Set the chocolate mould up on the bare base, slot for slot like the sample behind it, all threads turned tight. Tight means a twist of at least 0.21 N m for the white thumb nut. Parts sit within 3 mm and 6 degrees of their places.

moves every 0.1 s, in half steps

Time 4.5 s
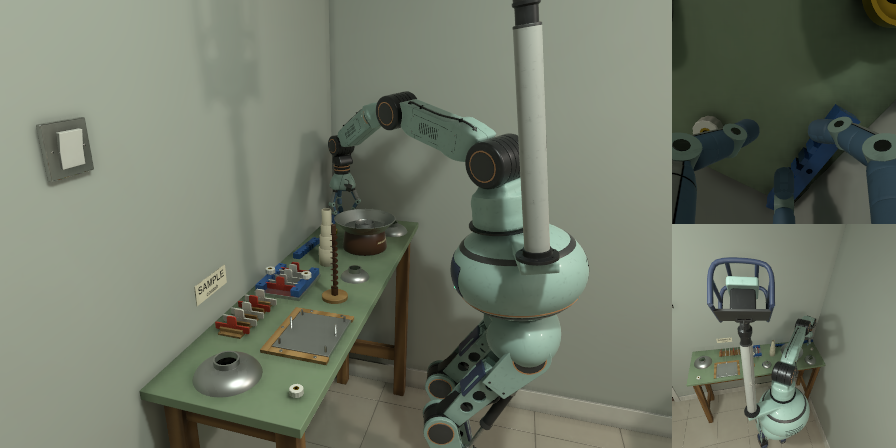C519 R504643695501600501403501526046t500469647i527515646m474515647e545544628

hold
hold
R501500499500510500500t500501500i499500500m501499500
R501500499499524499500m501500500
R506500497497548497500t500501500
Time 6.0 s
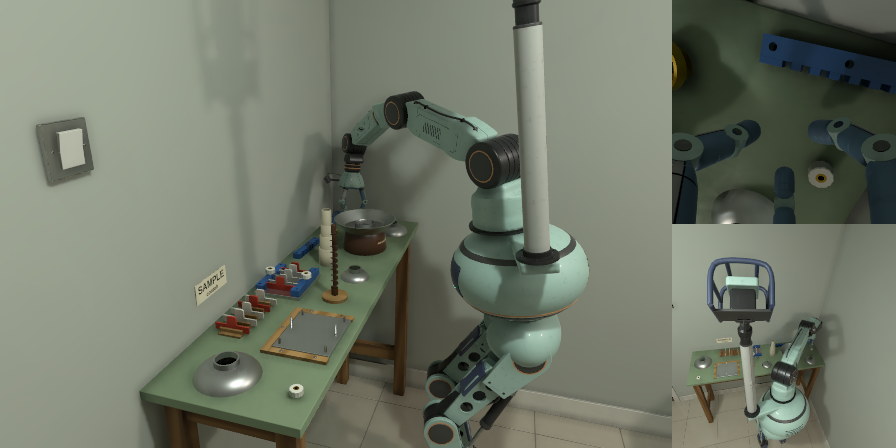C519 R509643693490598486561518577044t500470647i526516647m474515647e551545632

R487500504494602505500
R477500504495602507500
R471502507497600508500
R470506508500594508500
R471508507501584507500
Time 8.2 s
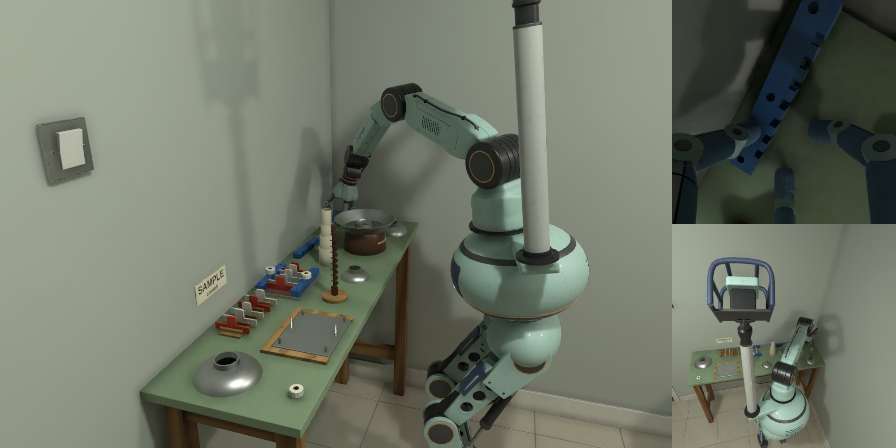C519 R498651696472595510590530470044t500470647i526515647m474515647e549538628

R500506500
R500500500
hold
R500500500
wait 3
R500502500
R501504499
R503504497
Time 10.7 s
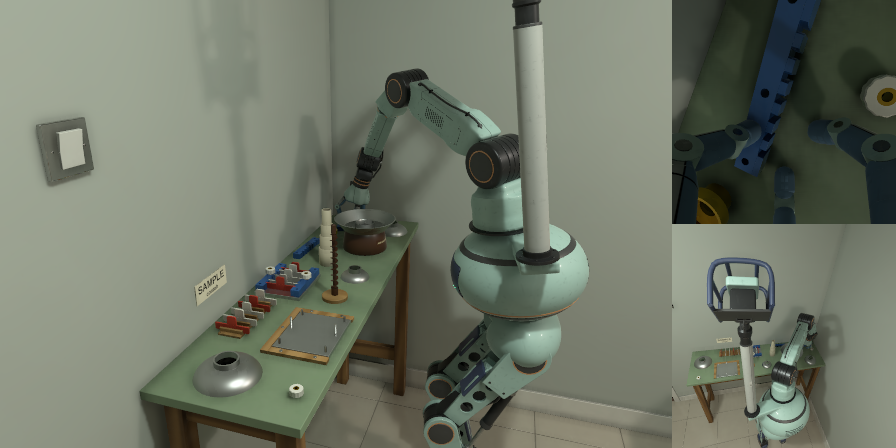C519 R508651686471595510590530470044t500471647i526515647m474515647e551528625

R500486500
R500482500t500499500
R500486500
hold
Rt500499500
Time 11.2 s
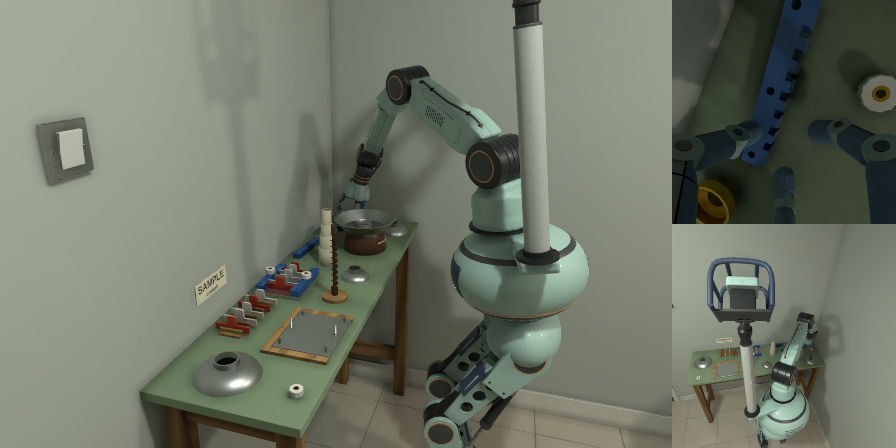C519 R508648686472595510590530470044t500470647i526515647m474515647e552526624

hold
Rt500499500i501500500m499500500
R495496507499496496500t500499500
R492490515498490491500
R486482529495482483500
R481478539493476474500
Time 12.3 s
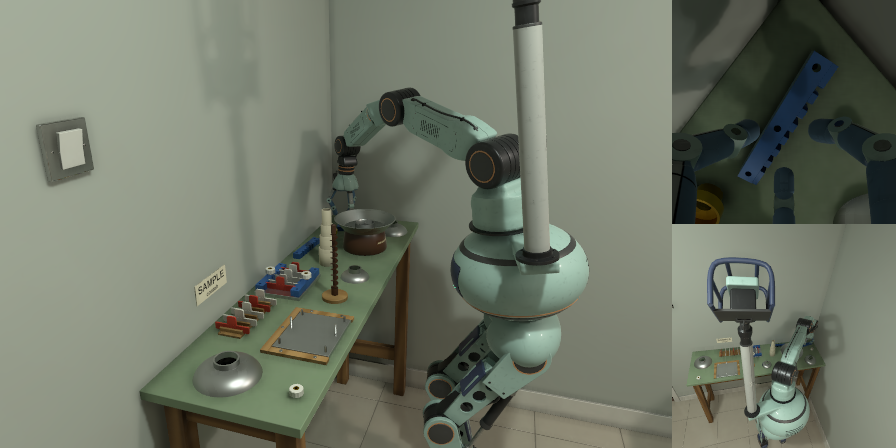C519 R504644696494600501599506490046t500469647i527516647m474515647e547542628

R500502500500500500500
hold
hold
R500510500
R500520500t500505500i496498500m504497500
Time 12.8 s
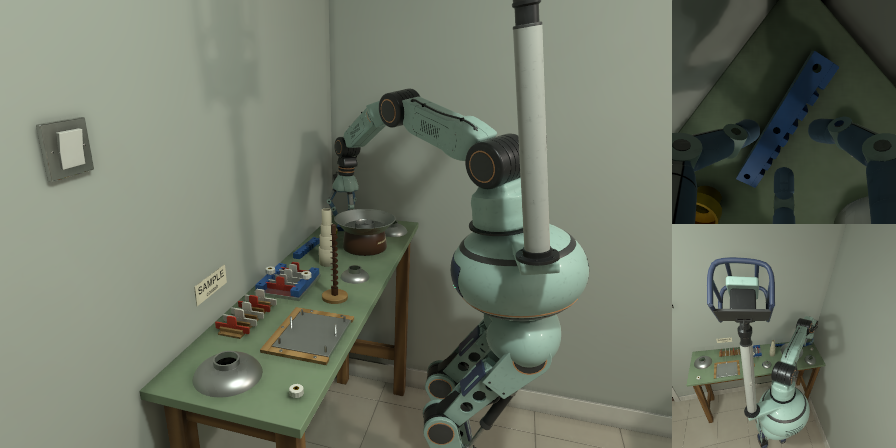C519 R505646696494600501599506490046t500469647i527515647m474515647e547542629

R500528500
R500532500t500505500i496498500m504498500
R500526500t500505500i496497500m505498500
R499514501t500505500i496497500m505498500
R500506500t500499500i496497500m500499500
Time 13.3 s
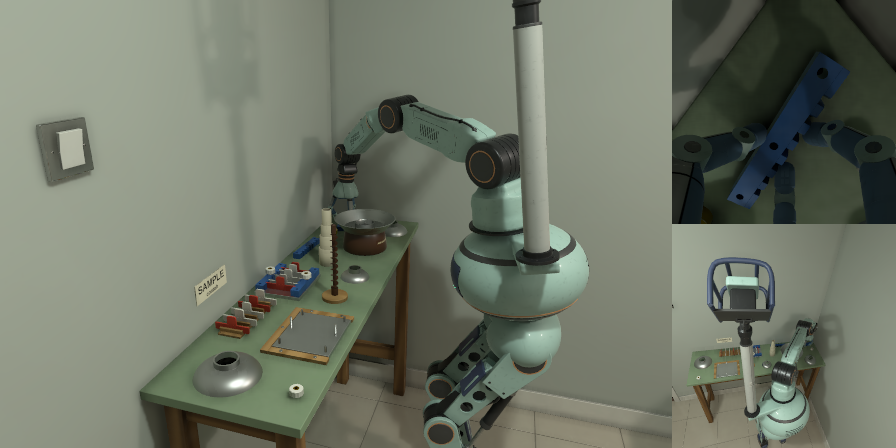C519 R504651696494600501599506490033t500476647i522513647m480513647e547547630

Rt500499500i495497500m499500500
Ri495497500
Ri495497500
Rt500503499i498498499m502498499
Rt500506498i494496497m507496498
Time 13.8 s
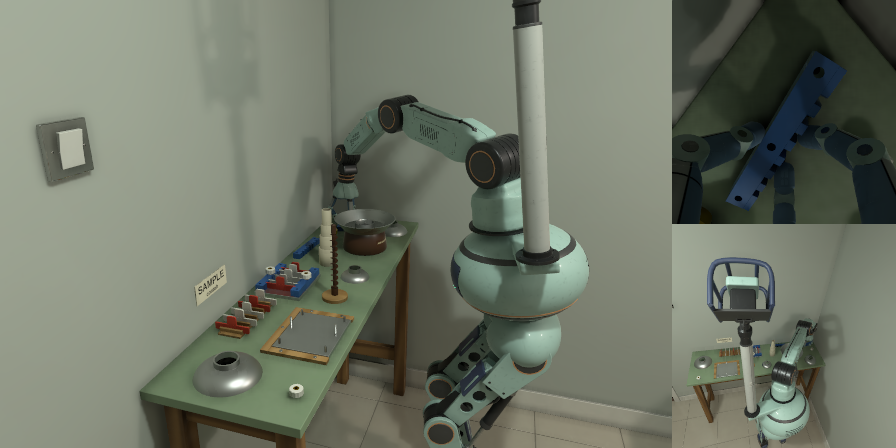C519 R504652696494600501599506490031t500474647i517511647m479512647e547547630

Rt500510496i491494494m511494495
R500490497t500510496i490493494m511493495
R500472494500498500500t500510496m508494496
R500444482500492500500t500510496i493492496m504495498
R499420466500486500500i494492497m502495499
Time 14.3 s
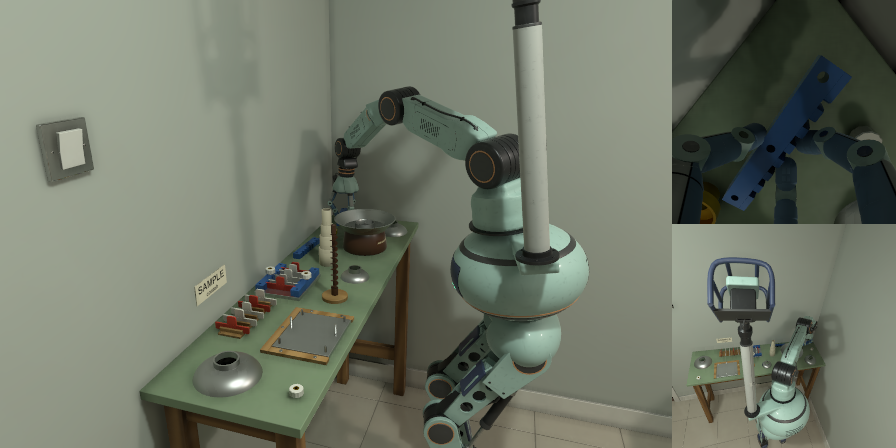C519 R504643693494600501600506494024t500475646i513511645m486510644e547541628

R497406446499480499500t500510497i495491497
R494404430499472499500
R493414415499464499500
R494426403499460499500
R495442392499456499500i496490496m502495498
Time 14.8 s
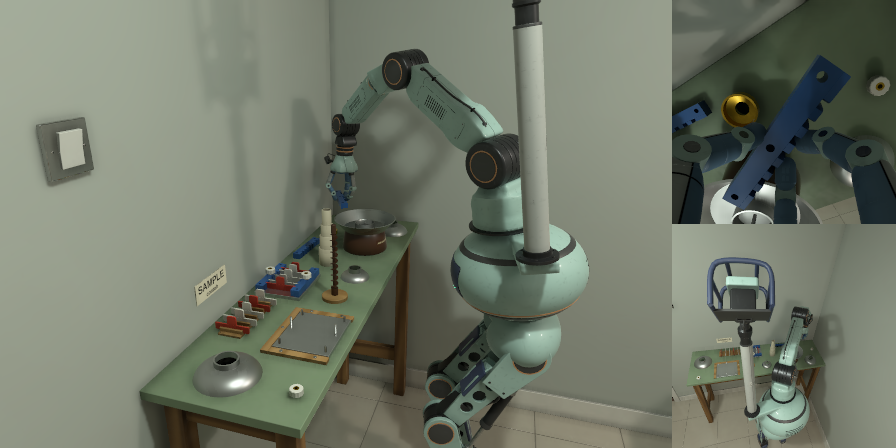C519 R503621671494600500597506524024t500475647i513511645m485510645e548514613

R496454385499452499500
R497464379499450499500
R498468378499450499500
R498468375499450499500t500511495m501495499
R498470378499452499500
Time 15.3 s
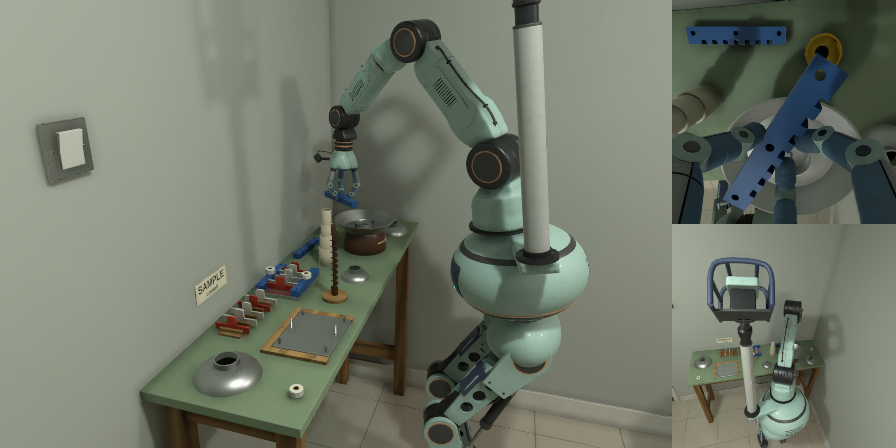C519 R502611639496600498576504565024t500475647i514510645m486510645e551496593

R498472378499452499500
R498472378499450499500
R498472375499450499500i497490497m500495499
R498474375497450500500
R498474375497450500500
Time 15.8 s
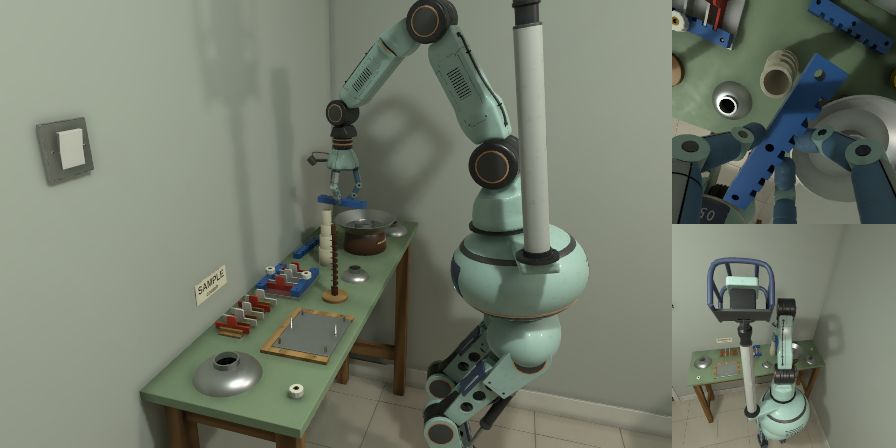C519 R502604605498600497540504592024t500475647i514509645m485510645e558485574

R497476379499452499500
R496478375499452499500
R496480375500450500500t500512496m499495500
R497480374499450501500
R497480377497450500500
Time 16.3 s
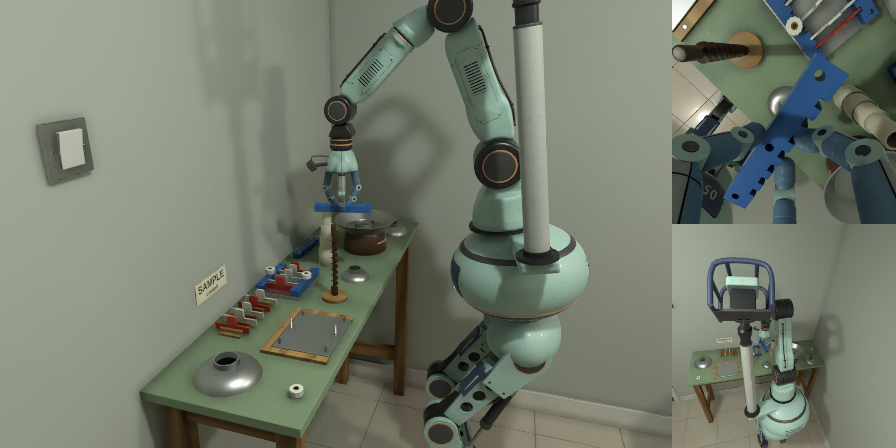C519 R501598572499600497495502600024t500474647i514509645m485509645e566480562

R497484377499450499500
R496492375499450499500
R492510381497450500500i497491497m499494499
R489528386497450500500
R488550393500450500500
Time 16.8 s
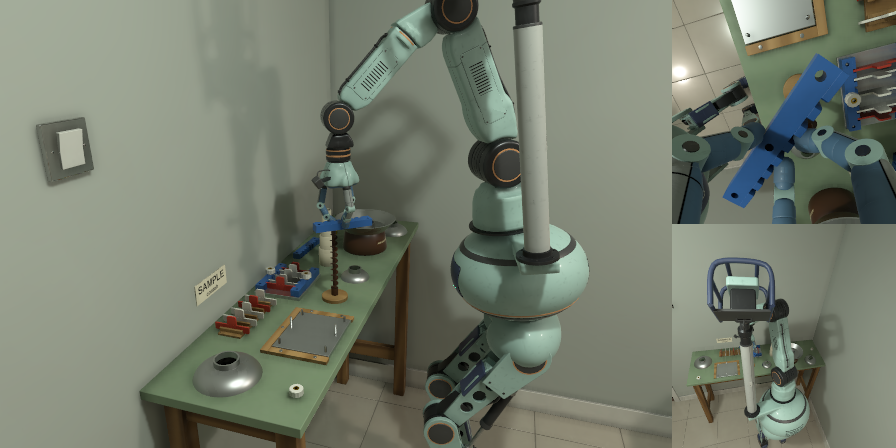C519 R500601540501600498451502587024t500474647i514509645m485509645e564480554

R486566397499450501500
R484576401497450500500
R484580404497452500500
R483580406499452501500
R484580410499452501500
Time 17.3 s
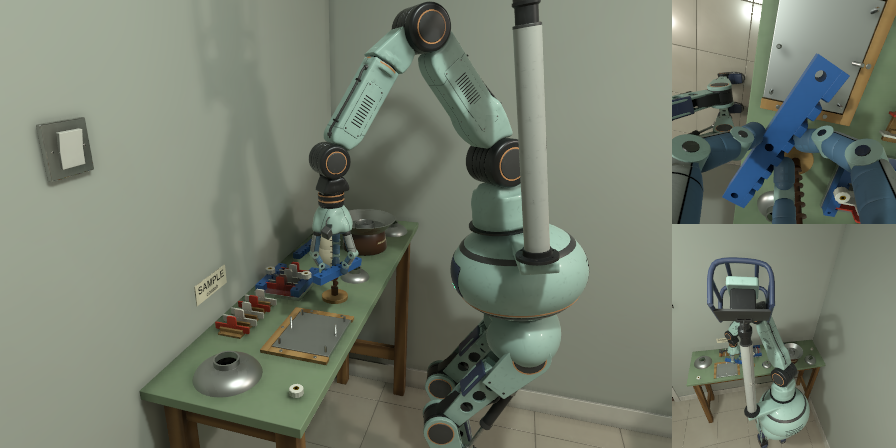C519 R496621514502600499417502556024t500474647i514509645m485509645e546491541

R486578418499458501500
R488570433499466501500
R492558449499474501500
R495546464499482501500
R497530481499490501500
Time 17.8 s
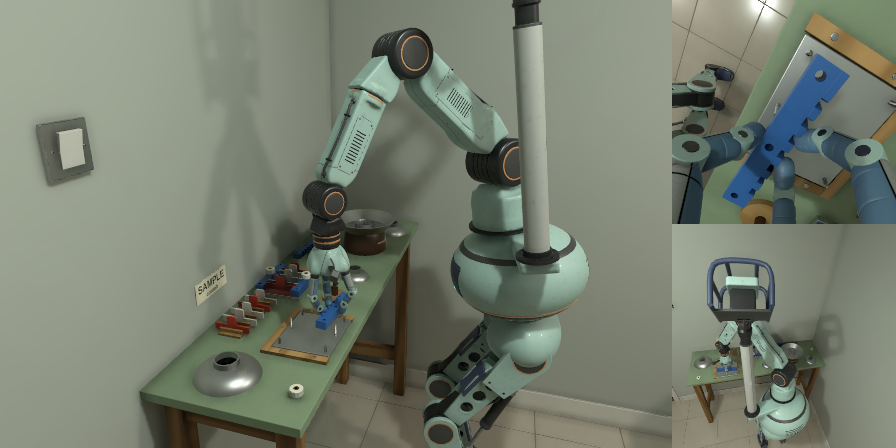C519 R493637499502600499406502533024t500474647i514509645m485509645e535504529

R499516493
R499506499500498500500
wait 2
R500500500
hold
R499502496499498496500
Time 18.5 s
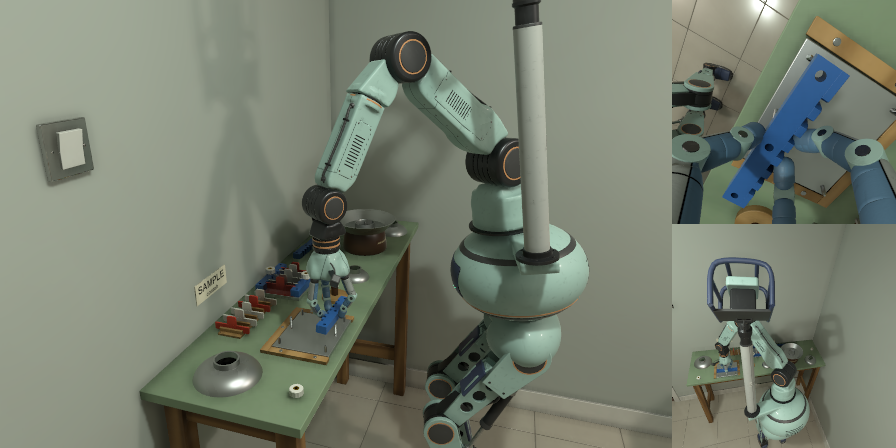C519 R493639499502600499405502532024t500474647i514509645m485509645e534505528

R498506491501496489500
R498508491501496486500
R499508493500496492500
R499508496500498497500
R500510500
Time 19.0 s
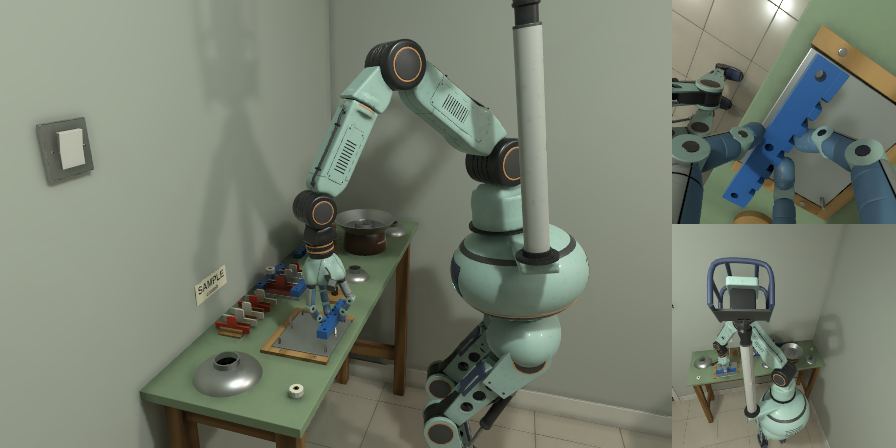C519 R493641497509600500405509529024t500474647i514509645m485509645e531509526

R500510500
R500510500
R500510500
R500510500
R500512500
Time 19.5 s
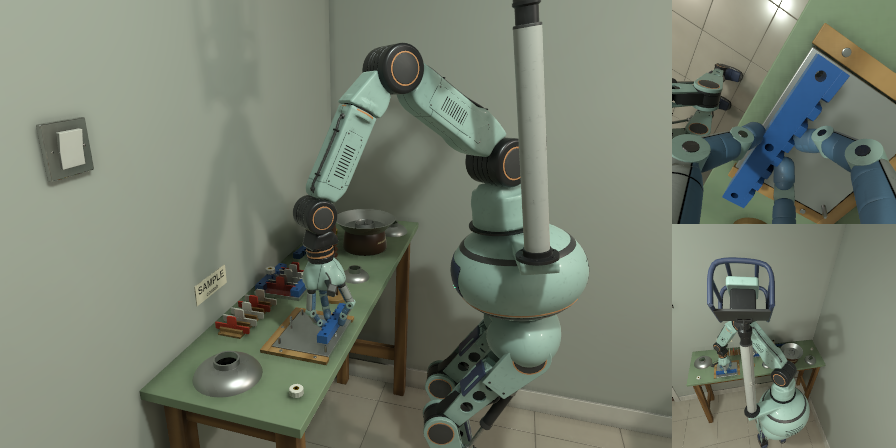C519 R493643497509600500405509529024t500474647i514509645m485509645e530511525

R500512500
R500510500
R500510500
R500510500
R500512500
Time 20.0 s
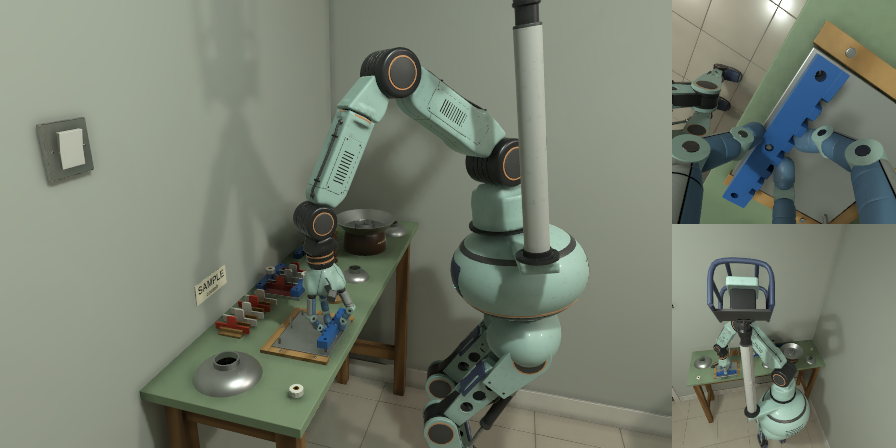C519 R493647497509600500405509529024t500474647i514509645m485509645e528513525

R500512500
R500510500
R500510500i496494497m500496499
R500508500t500506498i499496499m500497500
R500504500t500499500i501500500m499500500
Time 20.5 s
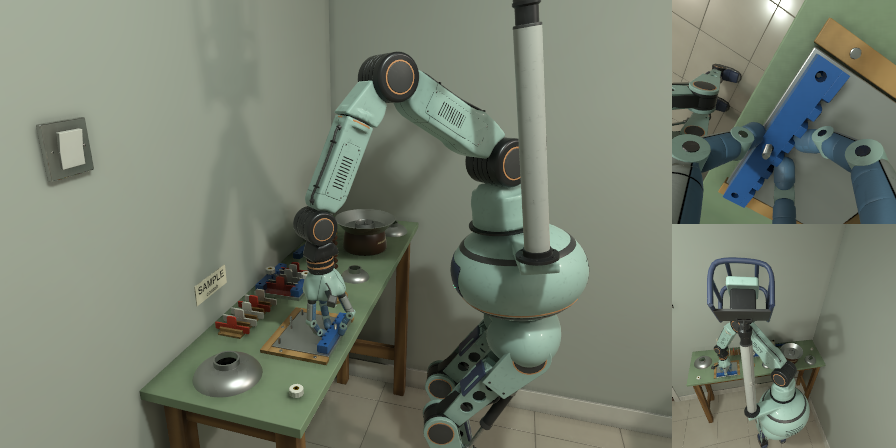C519 R493650497509600500405509529024t500474647i514510645m485509645e527515524

Rt500497500i502501500m498501500
Rt500496500i504502500m496502500
Rt500493499i512505500m489505500
Ri513506501m490505501
Rt500499500i509504501
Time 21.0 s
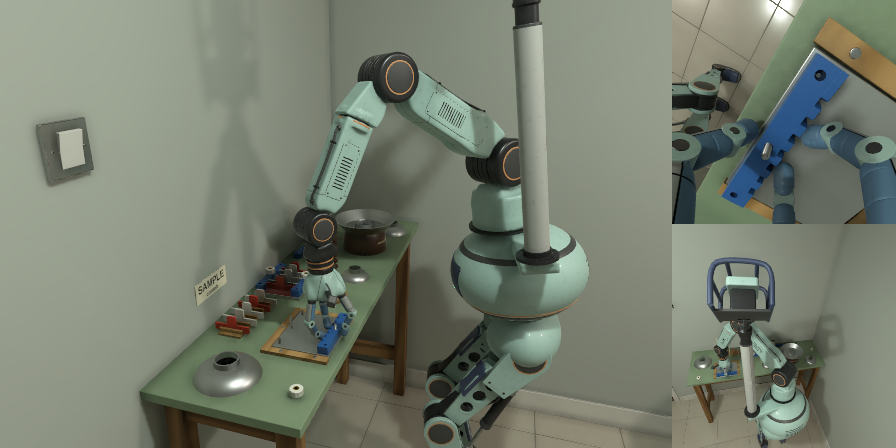C519 R493650497509600500405509529041t500467647i523514646m477513646e527515524

Rt500502500
hold
hold
hold
R501492501
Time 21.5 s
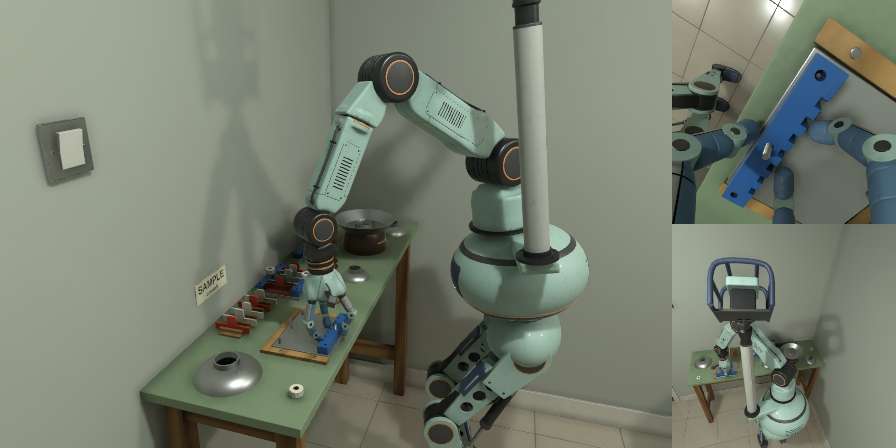C519 R493649497509600500405509529045t500468647i526516646m474515646e527515524

R498482504
R495470515
R490462533
R480464561501502501500
R473472586
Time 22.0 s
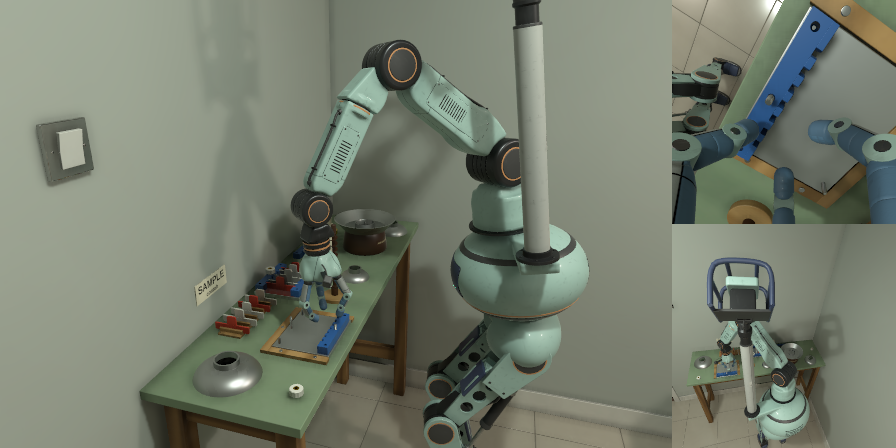C519 R490641507509600500405508530045t500468647i526516646m474515646e530509530

R463482606501502504500
R457490614
R458494615501502504500
R458496618503502506500
R460496617503502506500
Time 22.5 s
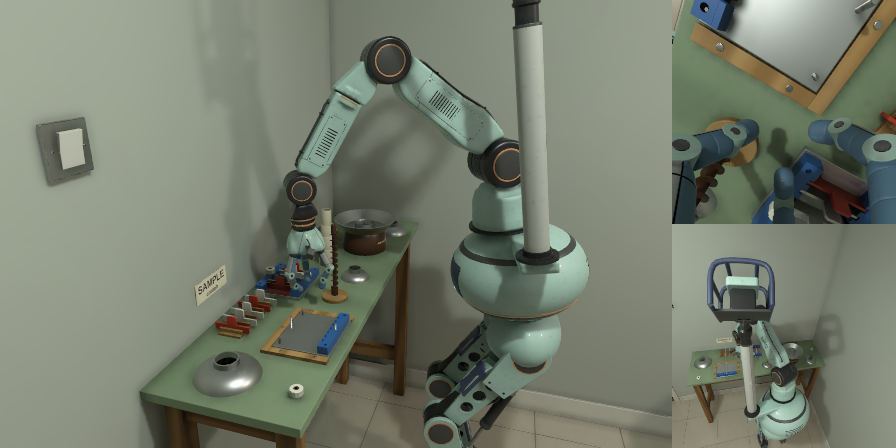C519 R479639538505600500405504531045t500469647i526516646m474515646e528507546

R461496615503502506500
R466496619502502509500
R473498620502502509500
R475498622502502509500
R478500622502504509500
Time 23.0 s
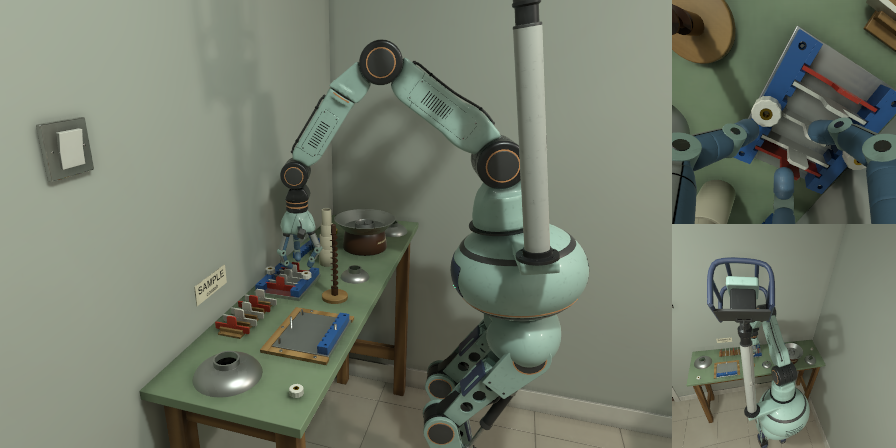C519 R470638571498600501406497533045t500469647i526516646m474515646e527508563

R480500622505504509500
R480500622505502509500
R483502622502502509500
R489502623502504509500
R499504619504504510500
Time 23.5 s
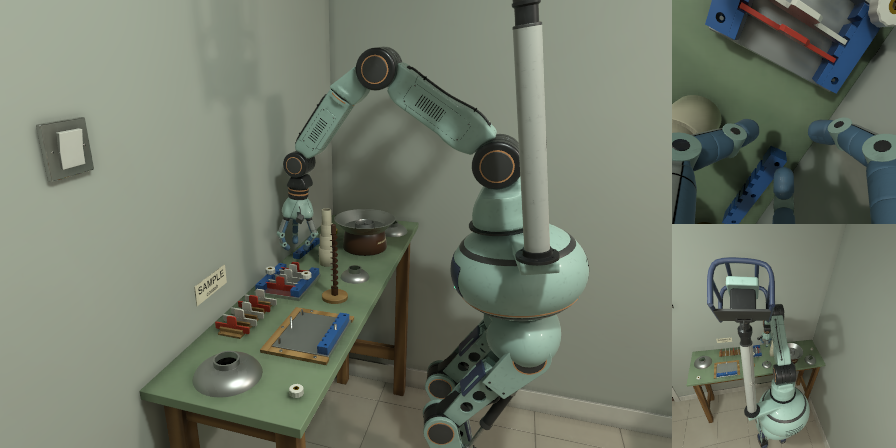C519 R466638605490599504407489536045t500469647i526516646m474515646e527512579

R509504612504504510500
R520508603504504507500
R525514591504502507500
R523520571503502506500
R517522552
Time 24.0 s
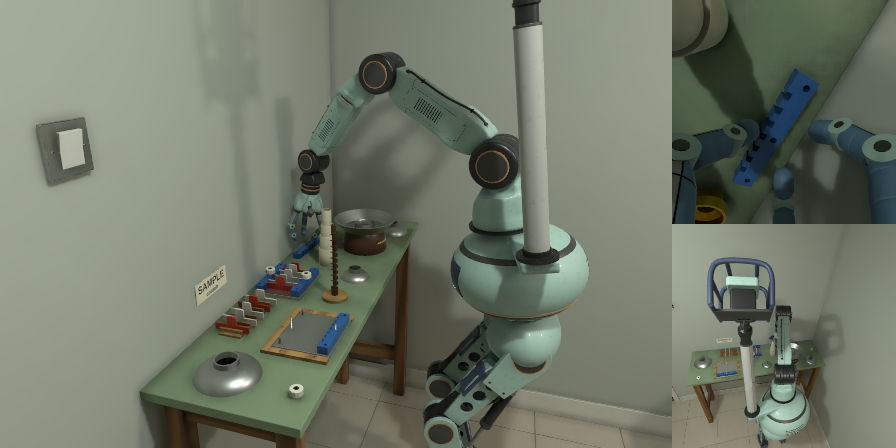C519 R471642629484598506409483538045t500469647i526516646m474515646e530516592

R510518529501500501500
R502512511
R501506501
R500502500
hold
hold
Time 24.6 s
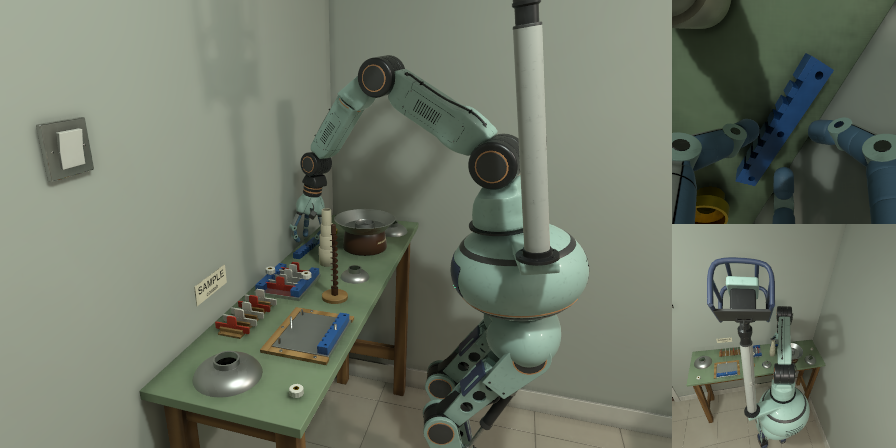C519 R472644632483598506409482538045t500469647i526516646m474515646e530518594

R497508503
R495516507
R495526507
R497534505501500501500
R497528503
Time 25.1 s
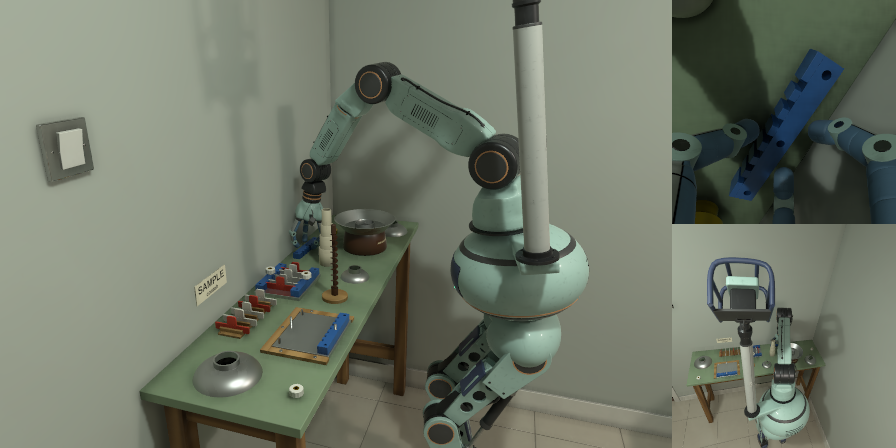C519 R471650633483598507409482538045t500469647i526516646m474515646e528522596

R499514501
R500506500
hold
hold
Rt500505500i496497500m504498500
hold
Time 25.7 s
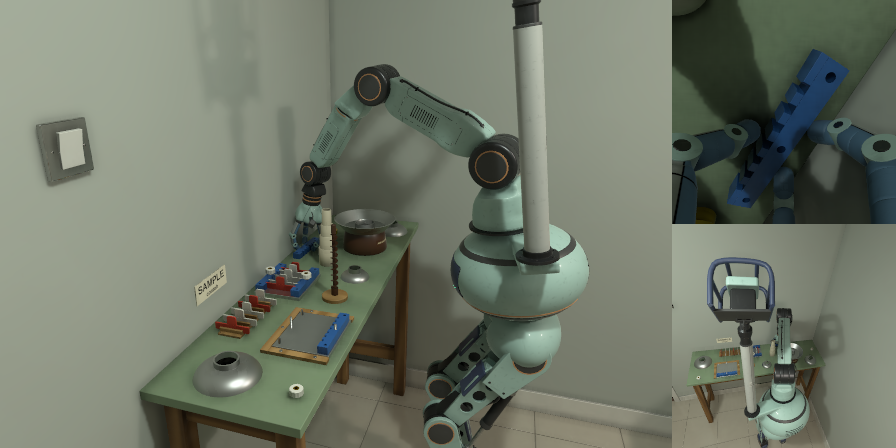C519 R471651633483598507409481538042t500471647i525515646m475514646e527523596

Rt500505500
Rt500505500i496498500m504498500
Rt500505500i496498500m504498500
Rt500500499i496498500
Rt500499500i496497500m504497500
Ri496496500m504497500
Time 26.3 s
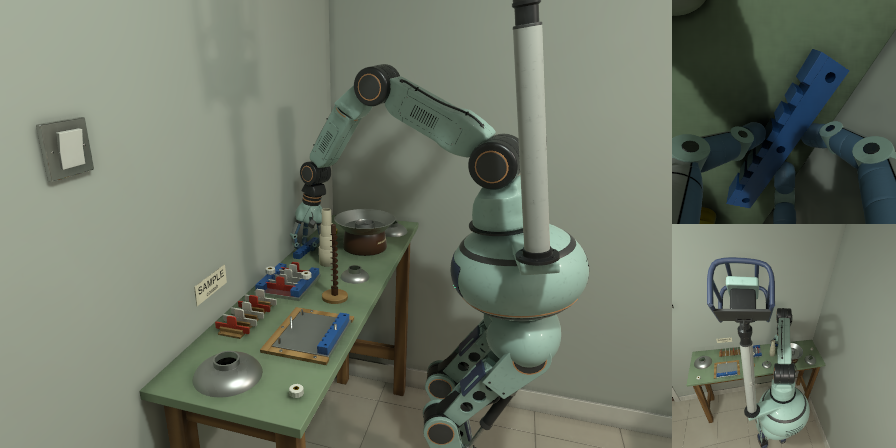C519 R471651633483598507409481538033t500474647i520513647m480512647e527523596

Ri496496500m504497500
Ri495496500m505497500
Ri494496499m505496499
Ri494496499m505496499
Ri494496499m505496499
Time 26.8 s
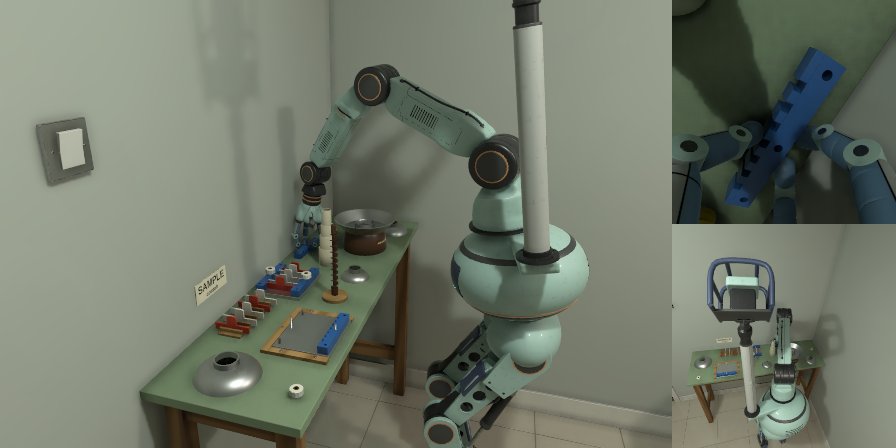C519 R471651633483598507409481538026t500472647i515510647m485510647e528523596

Ri494496499m505496499
Ri494496499m505496499
Ri494495499m505496499
Ri494495499m505496499
Ri494494498m501498499
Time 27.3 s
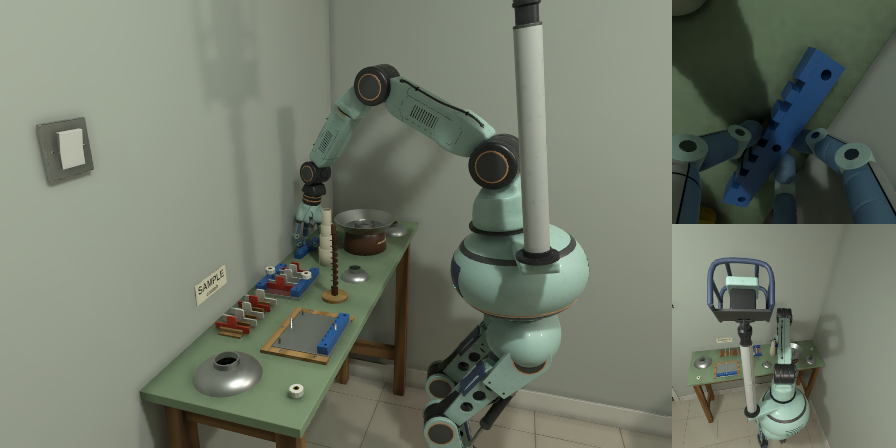C519 R471651633483598507409481538021t500471648i511508648m488508648e528523596

Ri493494498
Rt500507498i494494496m505496497
Rt500510497i491492494m510493495
Rt500513496i489490492m513491493
Rt500513495m510493494
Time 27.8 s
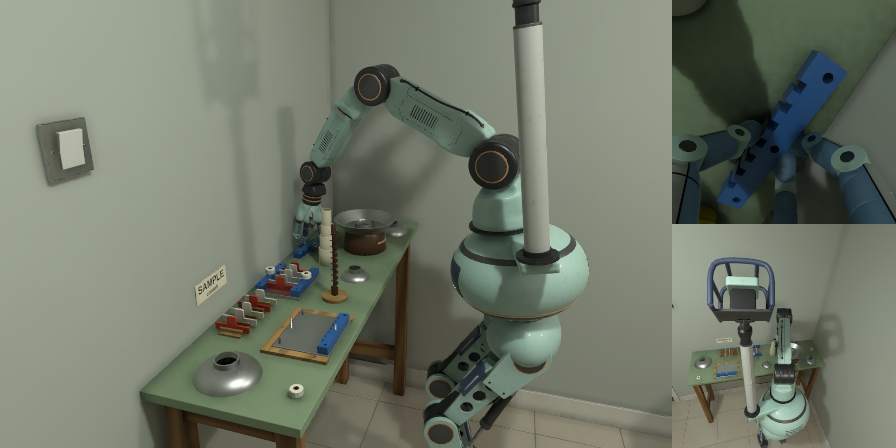C519 R471651633483598507409481538016t500471648i507507647m492506646e528523596

Ri492491493m507493495
Ri492490494m506493496
hold
hold
R501494499t500506498i496495497m503496498
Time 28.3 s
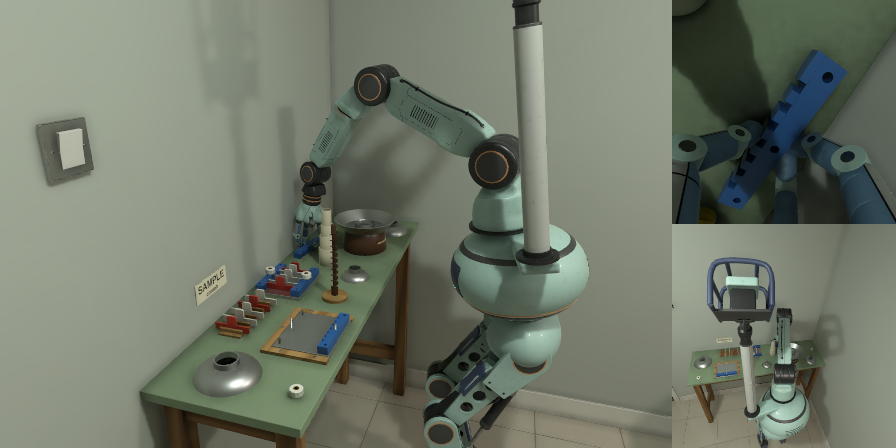C519 R471651633483598507409481538015t500472647i506507647m493506646e528523596

R502484496t500500501i500500499m501500500
R503472495t500498500i502501500m498501500
R503468495t500496500i504502500m496502500
R502472496t500491499i515508500m484508500
R503484497t500489498i520509499m481509500
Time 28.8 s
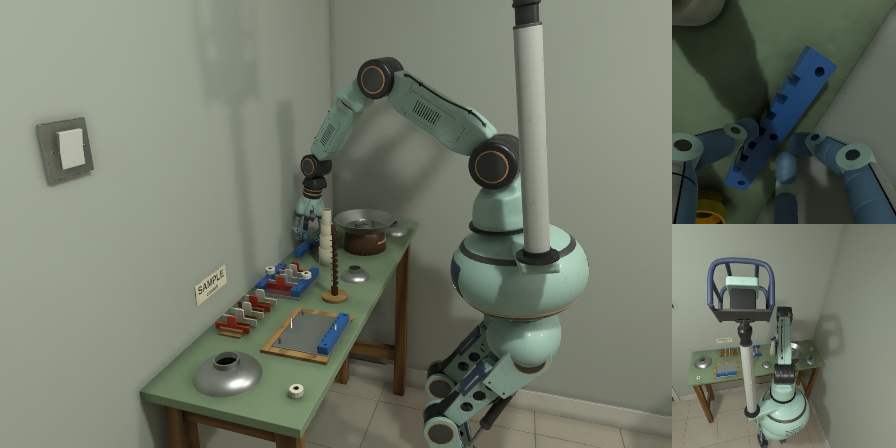C519 R472645632482598507409481538025t500467648i511509647m488509646e530518594

R501492499t500496499i516507500m485507501
Rt500503499
Rt500509500
Ri501500500
R500502500
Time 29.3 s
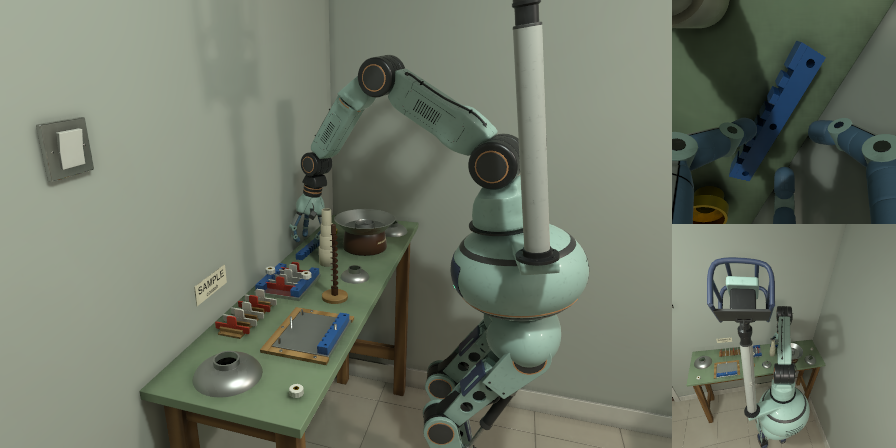C519 R472644632483598507409481538046t500468646i526516646m474516647e530518594

R503508500500498500500
R504518499500496500500
R504528499
R504532499500498500500
R503526500
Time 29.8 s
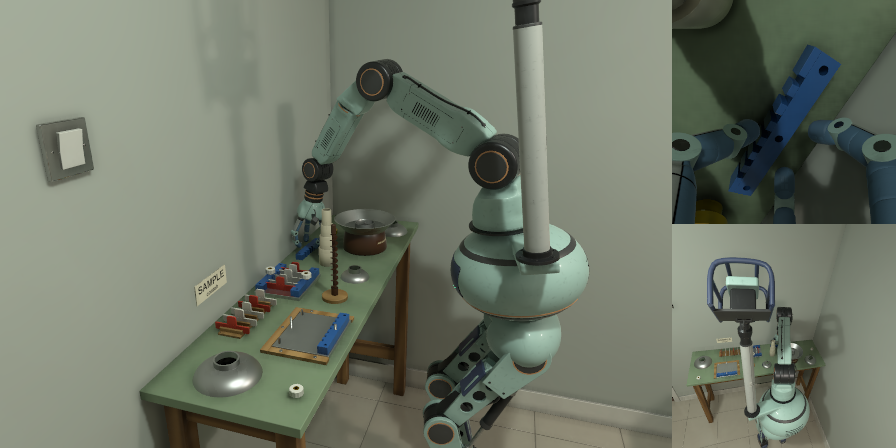C519 R473649632483598507408481536045t500469646i526516646m474516647e529521595

R501516501
hold
R500502500
Rt500504500i496497500m504497500
hold
Rt500504500m504497500
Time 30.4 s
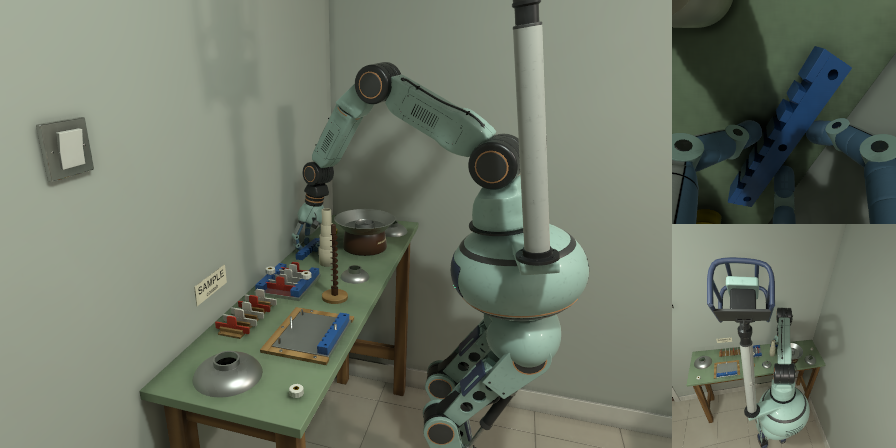C519 R473651632483598507408481535040t500472646i524514646m476514647e528522596

Rt500504500i496497500m505497500
Rt500504500i496498500m505497500
Rt500502500i496498500m505497500
Rt500499500i496497500m505497500
Ri496497500m506496499
